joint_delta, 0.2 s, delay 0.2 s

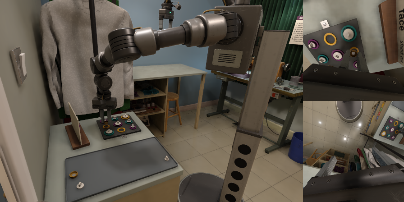R joints 153 -4 -135 100 -27 54 -160, 457 -25 488, 0 0 -100, 0 100 0, 110. L joints 77 49 -104 75 -65 -2 56, 530 450 58, 0 0 -100, 88 48 0, 21. Torso joints 899. Base. Camera -74 1021 504, 47 -80 -38, -85 -52 3

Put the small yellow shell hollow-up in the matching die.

R499500499500500500500500 L497484499480506502497495 B500500500
